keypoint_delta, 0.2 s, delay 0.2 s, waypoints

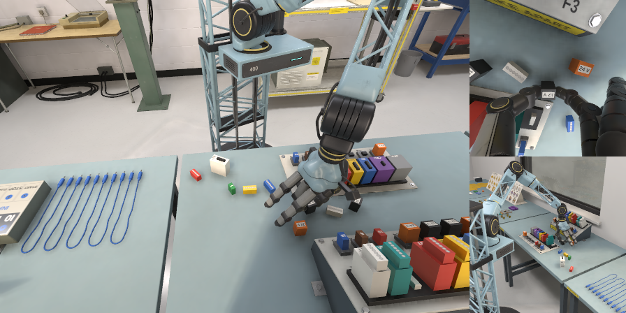R 197 546 392, -7 100 -2, -94 -7 -33, 21, tips 0 -23 175, 30 116 165, 0 21 177, -30 117 163. Camera 585, -2 68 73, 100 3 0

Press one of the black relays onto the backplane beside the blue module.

R547430534484499499528501485t500529486i500488508m500456475r500482511
